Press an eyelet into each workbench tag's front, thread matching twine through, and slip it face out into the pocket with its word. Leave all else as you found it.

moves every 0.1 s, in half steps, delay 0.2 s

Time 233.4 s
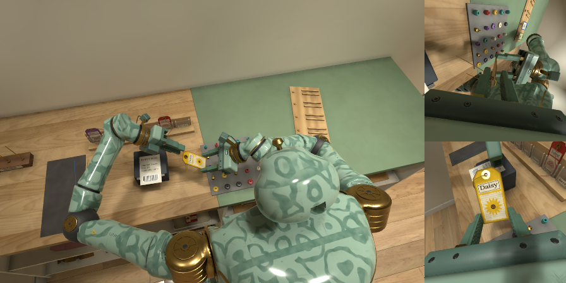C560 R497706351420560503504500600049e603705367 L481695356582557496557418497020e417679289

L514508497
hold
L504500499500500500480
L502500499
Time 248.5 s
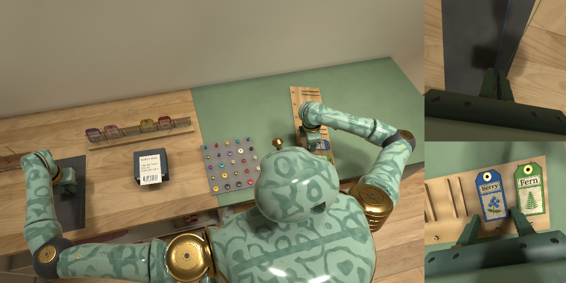C560 R610731386531595500500500400059e659680357 L378731331500600500597500524009e413668267

L501520497
R502502499500500500481 L502512499
L500508500
hold
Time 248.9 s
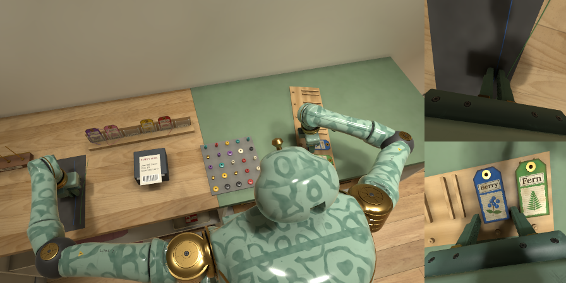C560 R610733387531595500501500400059e659681357 L378736331500600500597500524009e413669268

hold
L500502500500502500491
hold
hold
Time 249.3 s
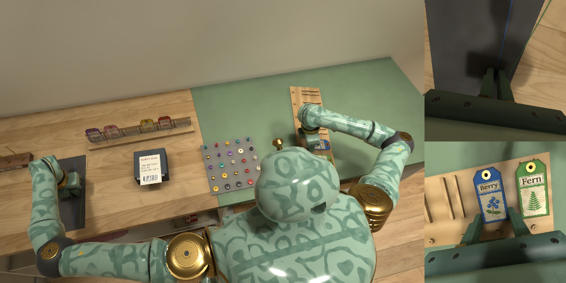C560 R610733386531595500501500400049e659681357 L378737331500600500597500524006e413669268

hold
R499492498 L499478498
R499482498 L499452498
R500470500 L501426502
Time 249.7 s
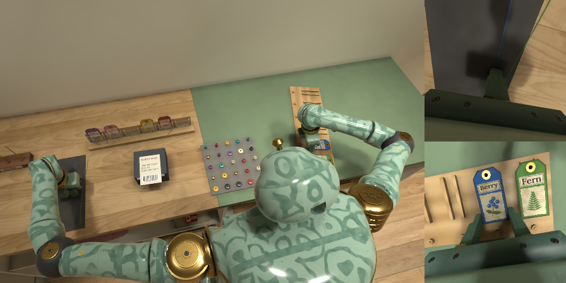C560 R610733386531595500501500400049e659681357 L378735331500600500597500524000e413669268

R497462499501502502500 L501414504
R483468494503516503500 L500412506
R465478488509534505500 L499420507
R444478479513554510500 L498434512
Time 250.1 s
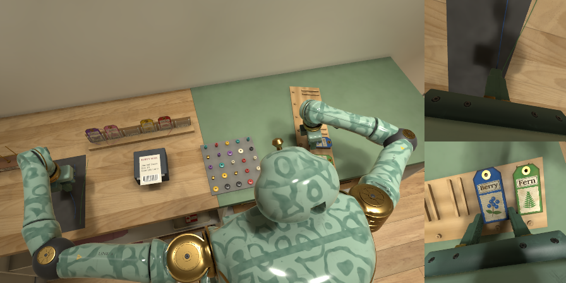C560 R608726386530595500496501400049e658676358 L378719331500600500597500524000e413665267

R428472475516568513500 L497448514
R418470473517576515500 L496458512
R418470473517578515500 L497466510
R417474471517578515500 L498468505
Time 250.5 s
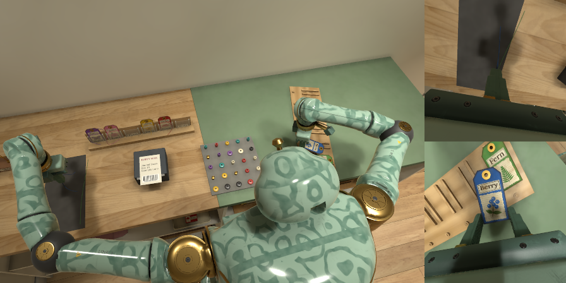C560 R594721381521598498452509413049e652671364 L377707334500600500597500524000e413662271

R418480473515580516500 L501470502
R418488473510580515500 L503476501
R417496471506580515500 L506482500501504497500
R415500471501580514500 L513482501500506496500
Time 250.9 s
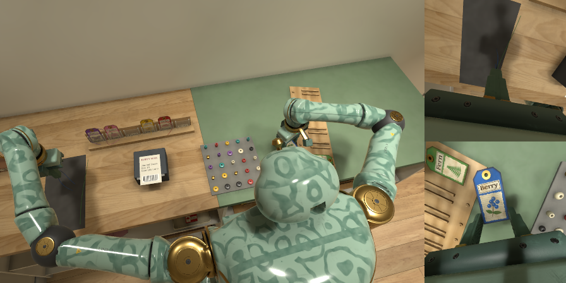C560 R577717376510599500411509454049e643665369 L377701335500600500597500524000e413660273

R415498471500582515500 L522478500500506494500
R415498471500582515500 L536476503500508494500
R417498471500582515500 L548474502502508495500
R417498471498580516500 L562474503502508495500
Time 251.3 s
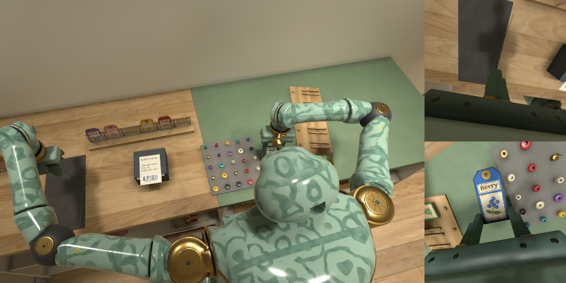C560 R561717371500600498400500504049e635663373 L381697335503600500598497520000e413659273

R418496473495580515500 L575472504500508494500
R416494473493580514500 L587474508499508492500
R416494473489580515500e443492508 L594474510500508494500
R416492473487580516500e444494505 L600474507501508493500
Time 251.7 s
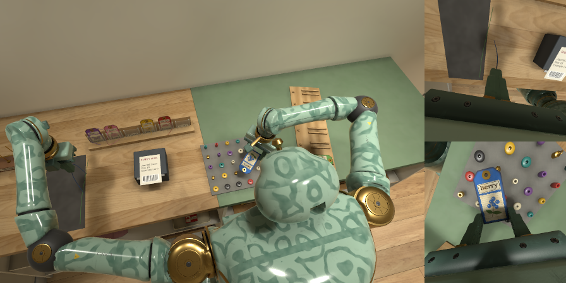C560 R541716364488599498424491564049e619659376 L397691337507600500599493513000e413658270

R418492473485580517500 L604472508501508493500
R418490473485578517500 L607474509501508491500e499490509
R423490475484574515500 L607474509501508491500e500488515
R439492481487558512500 L607474509499508492500e502488521
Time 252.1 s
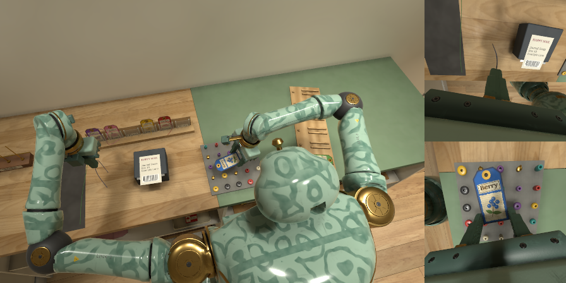C560 R524715358476597499473494596049e607656377 L418686338511599500599489507000e413657270

R458496487491540510500 L607474509500508494500
R478496494496522506500 L608472511501508493500
L609472508501508491500
L607474509501508491500
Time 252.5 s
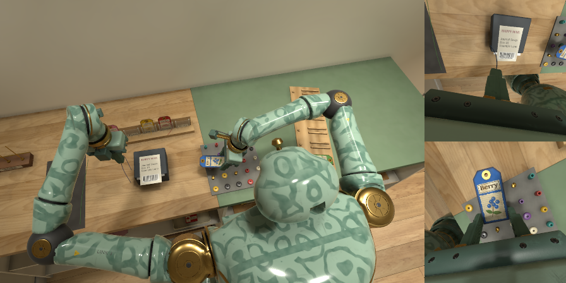C560 R514714356469595501504500600049e599654376 L440681340515599500599485501000e414655276

L605476510500508494500
L603482508500506494500
L598486508
L589492507500502496500
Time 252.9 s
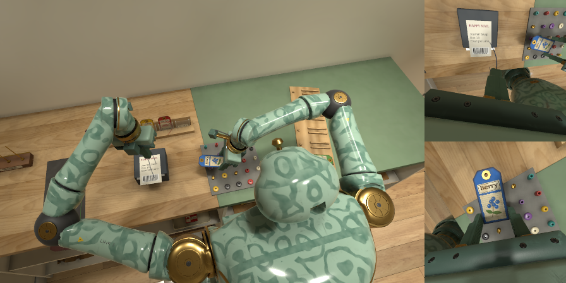C560 R514714356469595501505500600049e599654376 L461676342519598499598481496000e416653286

L580496507
L567500506
L553500504
L538498502
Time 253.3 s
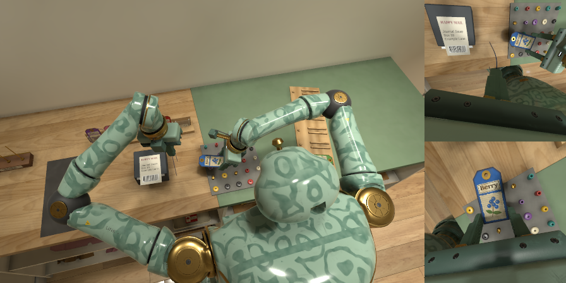C560 R514714356469595501505500600049e599654376 L478675343520598499598480495000e420652297

L524498501
L513498501
L508500499
hold
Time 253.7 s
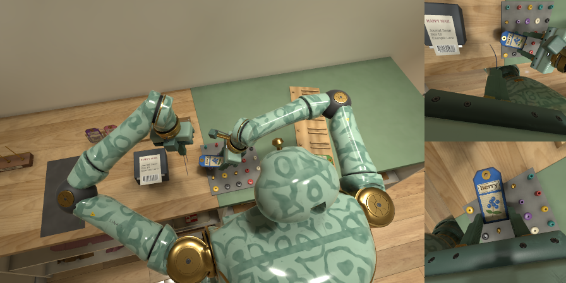C560 R514714356469595501505500600049e599654376 L484675344521598499598479495000e422652302

hold
hold
hold
hold
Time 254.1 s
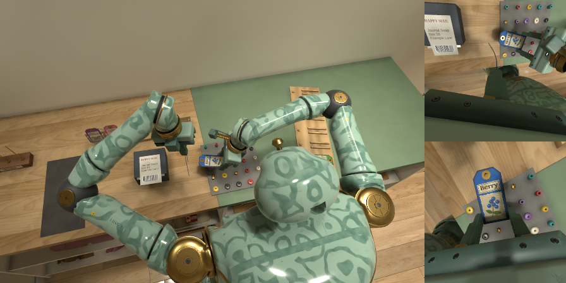C560 R514714356469595501505500600049e599654376 L484675344521598499598479495000e422652302

hold
hold
hold
hold
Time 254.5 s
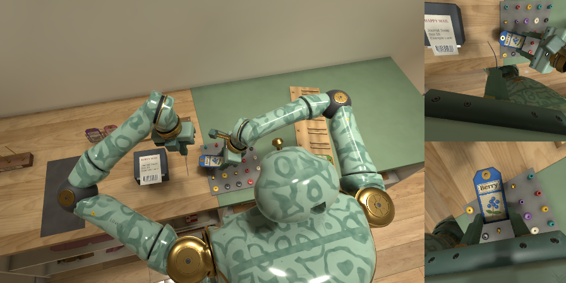C560 R514714356469595501505500600049e599654376 L484675344521598499598479495000e422652302

hold
hold
hold
hold
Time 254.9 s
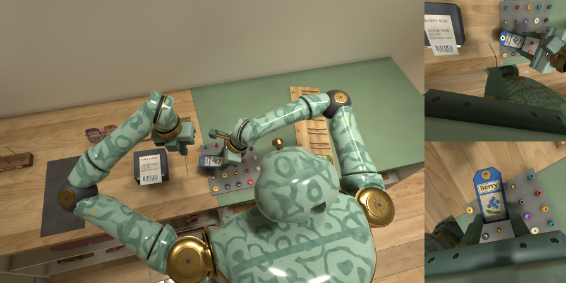C560 R514714356469595501505500600049e599654376 L484675344521598499598479495000e422652302

hold
hold
hold
hold
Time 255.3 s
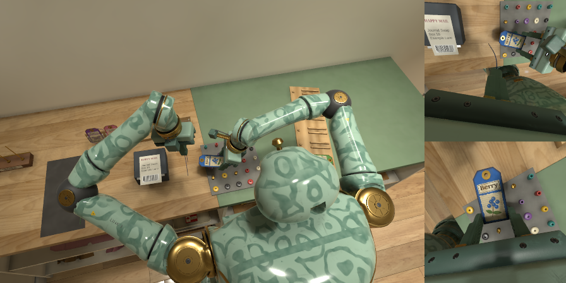C560 R514714356469595501505500600049e599654376 L484675344521598499598479495000e422652302

hold
hold
hold
hold
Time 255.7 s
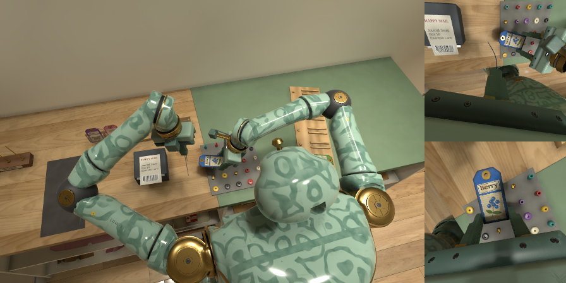C560 R514714356469595501505500600049e599654376 L484675344521598499598479495000e422652302

hold
hold
hold
hold
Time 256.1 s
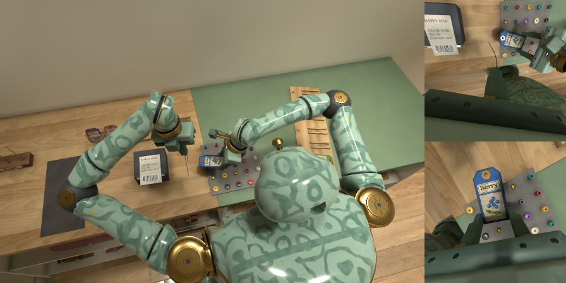C560 R514714356469595501505500600049e599654376 L484675344521598499598479495000e422652302

hold
hold
hold
hold
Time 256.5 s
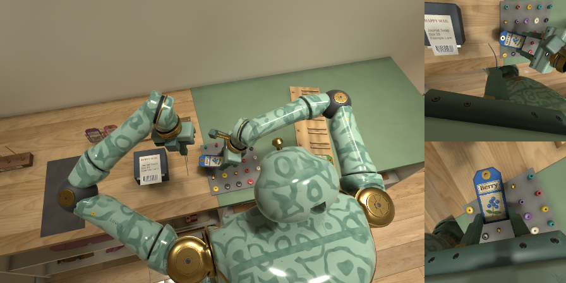C560 R514714356469595501505500600049e599654376 L484675344521598499598479495000e422652302

hold
hold
hold
hold
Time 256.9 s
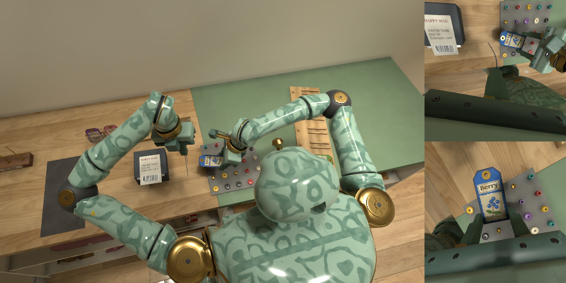C560 R514714356469595501505500600049e599654376 L484675344521598499598479495000e422652302

hold
hold
hold
hold
hold
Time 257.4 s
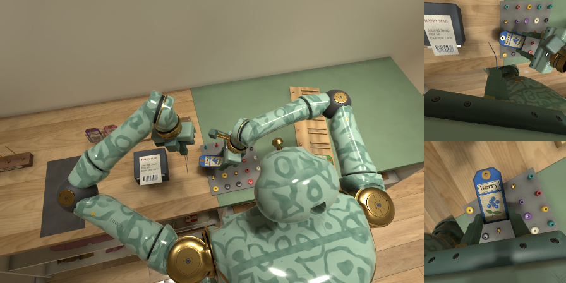C560 R514714356469595501505500600049e599654376 L484675344521598499598479495000e422652302

hold
hold
hold
hold
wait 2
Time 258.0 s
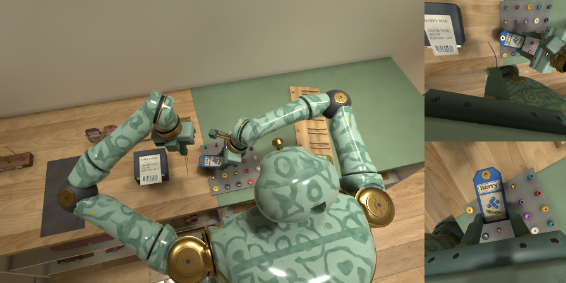C560 R514714356469595501505500600049e599654376 L484675344521598499598479495000e422652302

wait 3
R481498490
R462496481
R452494476
R454494477
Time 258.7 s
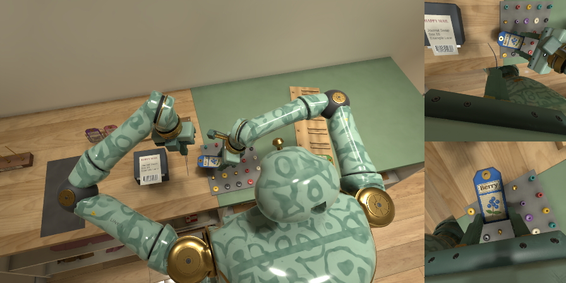C560 R510713354470595501504500600049e595653376 L484675344521598499598479495000e422652302

R465494484
R480494488
R491494495
hold
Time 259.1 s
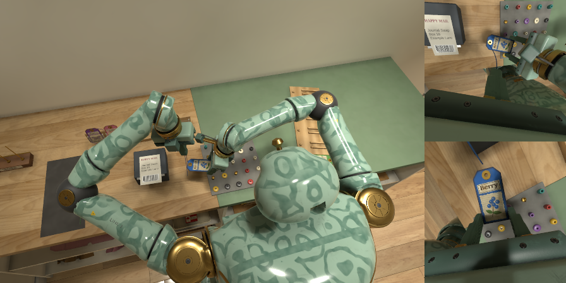C560 R503712350470595501505500600049e587652374 L484675344521598499598479495000e422652302

hold
hold
hold
hold
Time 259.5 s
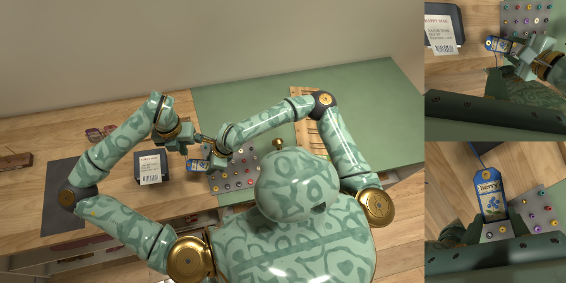C560 R502712350469595501505500600049e587652374 L484675344521598499598479495000e422652302

hold
hold
hold
hold
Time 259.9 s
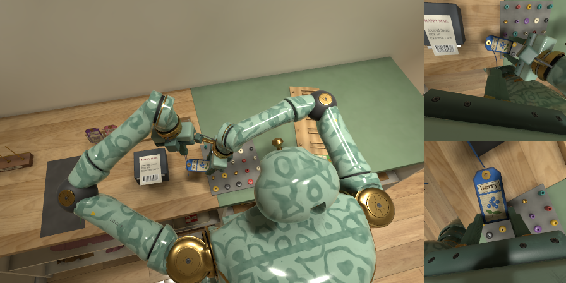C560 R502712350469595501505500600049e587652374 L484675344521598499598479495000e422652302

hold
hold
hold
hold
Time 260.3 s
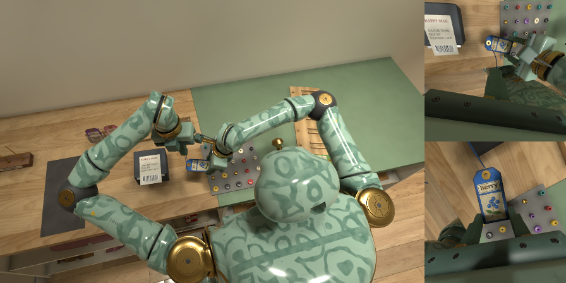C560 R502712350469595501505500600049e587652374 L484675344521598499598479495000e422652302

hold
hold
hold
hold
hold
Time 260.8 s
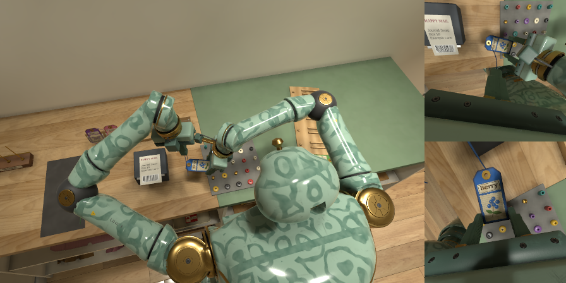C560 R502712350469595501505500600049e587652374 L484675344521598499598479495000e422652302

hold
hold
hold
hold
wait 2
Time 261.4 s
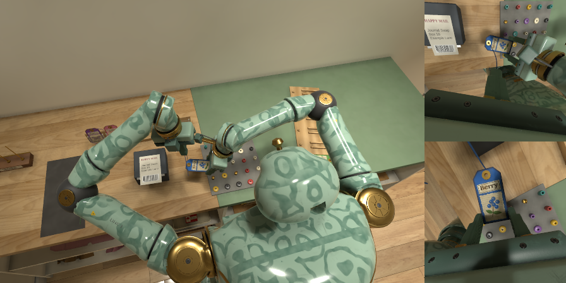C560 R502712350469595501505500600049e587652374 L484675344521598499598479495000e422652302

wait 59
R500496500
R500494500
R500492500
R500492500
R498488501
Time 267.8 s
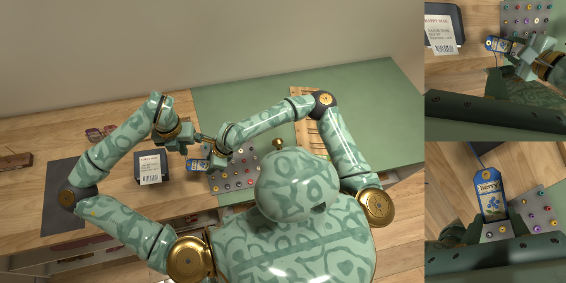C560 R502711350469595501505500600049e587652374 L484675344521598499598479495000e422652302

R496484501
R497478503
R497476503
R497476503
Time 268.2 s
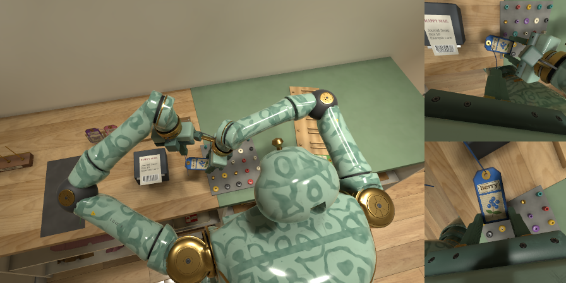C560 R502708351469595501504500600049e587650373 L484675344521598499598479495000e422652302

R496478501
R498482501 L500506500501500497500
R499488503 L500516500500500494500
L500532500499500486500
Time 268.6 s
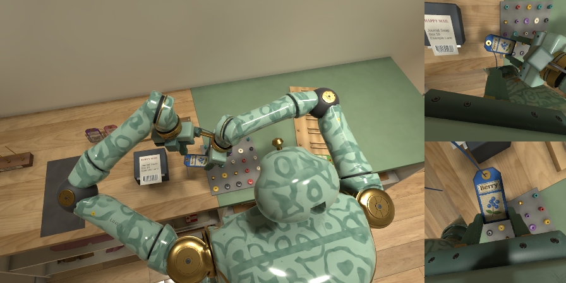C560 R501704351469595501504500600049e587647373 L484676344522598499598478495000e422653302

R500498500501500502500 L501544502499500481500
R499504498501500508500 L500552504499500477500
R499508498500500517500 L501556508501500476500
R497516499500500528500 L500554511500500483500
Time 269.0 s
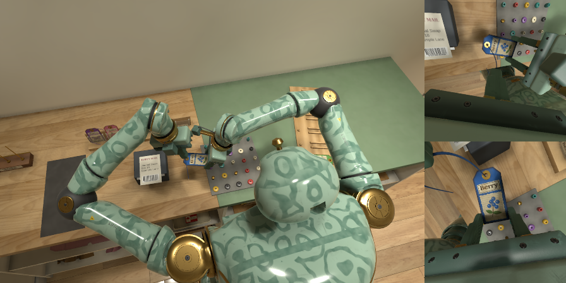C560 R501703352468595502504500600049e587647373 L484683344531595498595468495000e420659299

R497522499502500536500 L501548513500500489500
R496522500500500539500 L500536511
R496518500501500534500 L500524506
R497510499500500522500 L501510502
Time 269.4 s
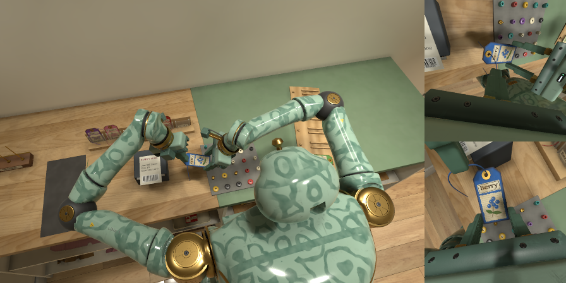C560 R500708352446584502505500600049e597659377 L484695347543590498590457495000e418669294

R499502498
hold
hold
hold
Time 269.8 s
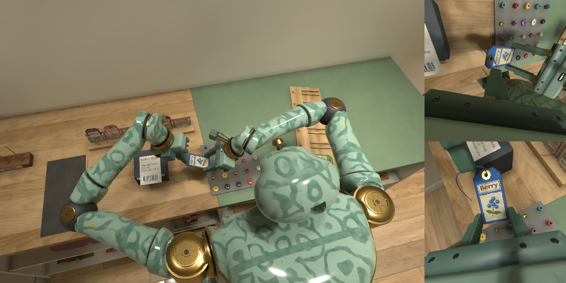C560 R500709352438579502504501600049e600664377 L484696347542590498590457495000e418669294

hold
hold
hold
hold
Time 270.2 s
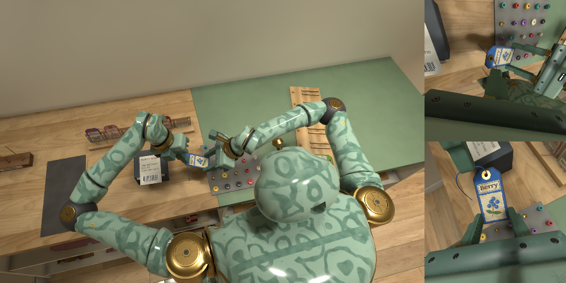C560 R499709352439579502504501600049e600664377 L484696347542591498590458495000e418669294

hold
L500500500500500500526
hold
hold
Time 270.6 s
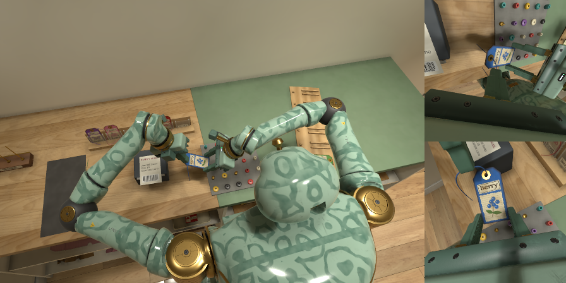C560 R499709352439579502504501600049e600664377 L484696347542591498590458495004e418669294

hold
hold
hold
R499500498501500502500 L499494498
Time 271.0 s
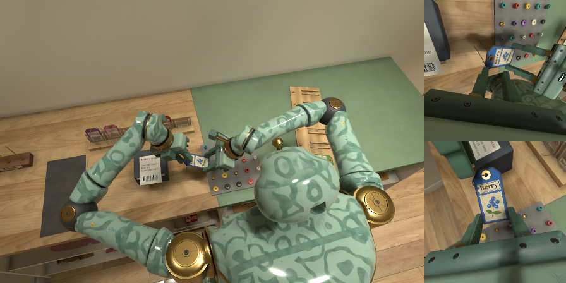C560 R499709352439579502504501600049e600664377 L484696347542591498590458495026e418669295

R499502498501500504500 L491476499
R499502498501500508500 L482464503500500496497
R497502499501500513500 L482478514499498481500
R494500500500500517500 L486498523497500467500
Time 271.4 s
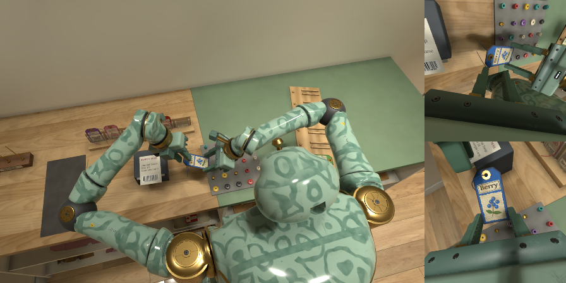C560 R499709352437577503505500600049e601666377 L482692348543590498590457495023e417668294

R494498500502500521500 L487508527499500460500
R494494500501502523500 L490508528498500458500
R495490498499500520500 L493506525499500460500
R496488500500500517500 L493502525498498462497
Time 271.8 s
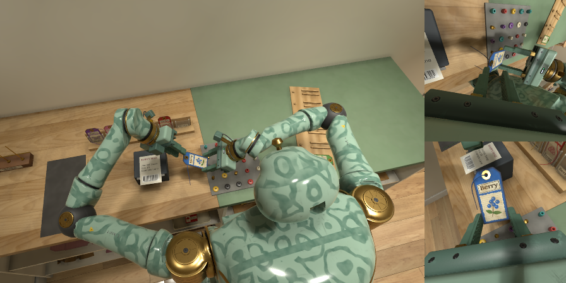C560 R498709352426568503505500600049e605673377 L479693353566575497575434496023e417673291

R497486499501500513500 L493498520499498470500
R499486498501500508500 L497496514501500480500e501506502
R499488498 L513502506500500489500
R499490498 L525510499
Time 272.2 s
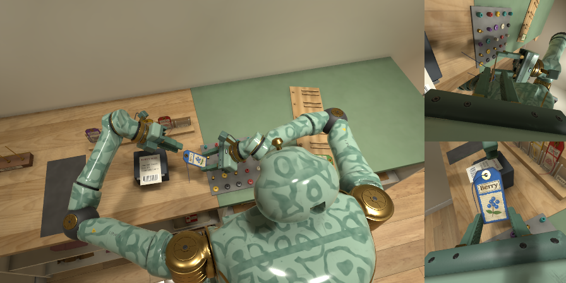C560 R497707352420560504505500600049e608677377 L478693357581559496559419497020e417678291

L531516496
L529516497
L525516499
L516512498
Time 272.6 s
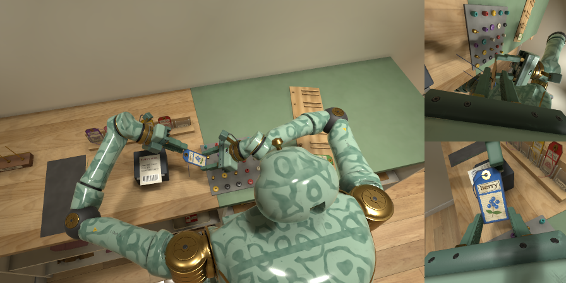C560 R497706352420560504505500600049e608677377 L483695357582557496557418498020e417679291

L508504499
L504500499500500500480
hold
hold
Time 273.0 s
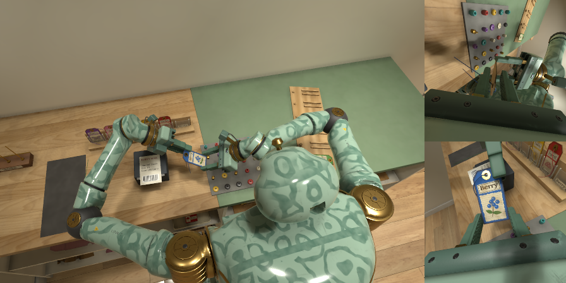C560 R497706352420560504505500600049e608677377 L486697357582557496557418498017e418680292

hold
hold
hold
hold
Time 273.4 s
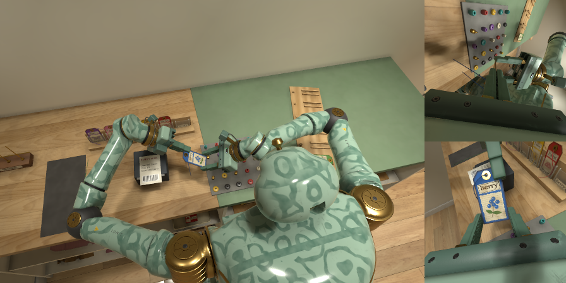C560 R497706352420560504505500600049e608677377 L486697357582557496557418498001e418680292

hold
hold
hold
hold
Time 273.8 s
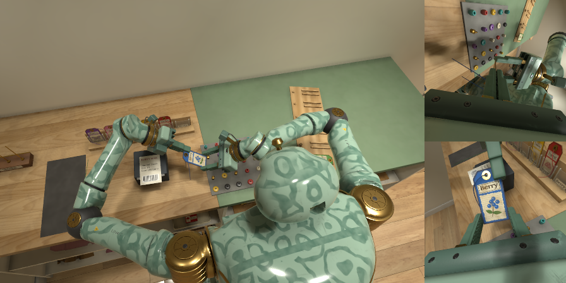C560 R497706352420560504505500600049e608677377 L486697357582557496557418498001e418680292

hold
hold
hold
hold
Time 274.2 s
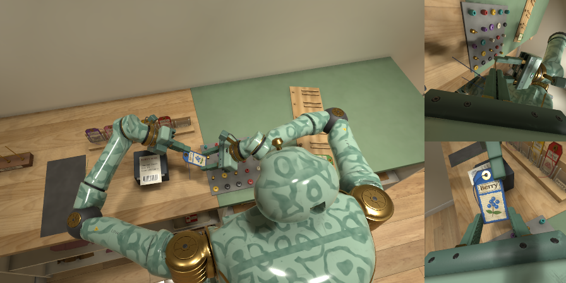C560 R497706352420560504505500600049e608677377 L486697357582557496557418498001e418680292

R502498499500500500519
hold
hold
hold
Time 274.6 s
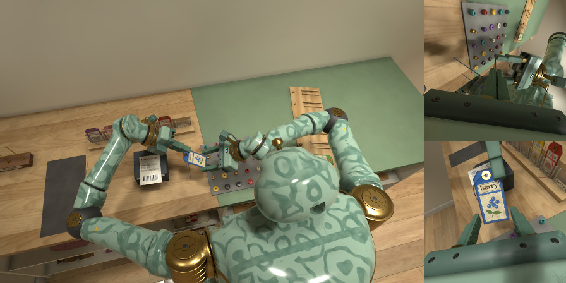C560 R497705352420560504505500600068e608677377 L486697357582557496557418498001e418680292

R504496499
R513490499
R525482499
R535474497
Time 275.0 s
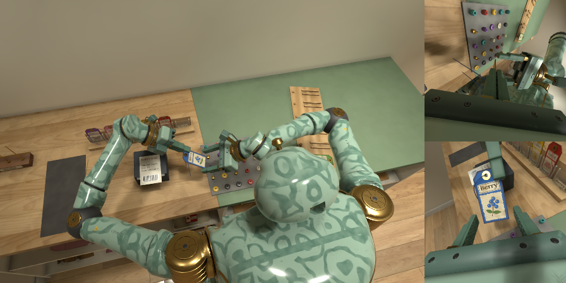C560 R498705352420560504505500600068e609676377 L486697357582557496557418498001e418680292

R542476498505494496500 L501498502503504503500
R544492502514484492500 L501496508507510506500
R552508507526468485500 L501494519510518513500
R570516509540454475500 L500490528514528520500
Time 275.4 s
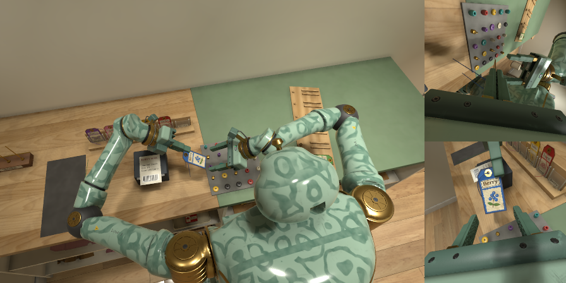C560 R505701352421561503502497600068e615672377 L486697357581558495558419495001e418680292

R584518511546444471497 L501488534520536524500
R590520514550440469500 L499486539524542527500
R592522515550440469500 L498486544525544529500
R592522515548438470500 L497484546525544531500
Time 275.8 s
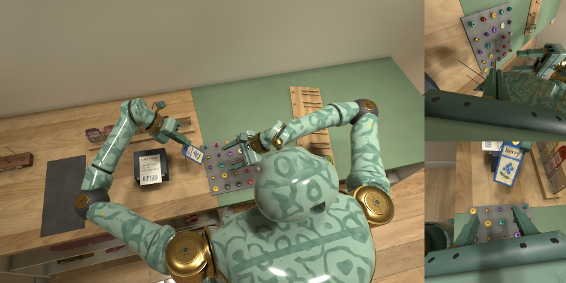C560 R523705354435576498461469587065e628661375 L486695365567572485566432468001e424673307

R594522514544434470500 L497484546525544531500
R594520514539430469500 L497484546525544531500
R594520514533428470500 L496484549525546531500
R592520515527426472500 L496484549525546531500
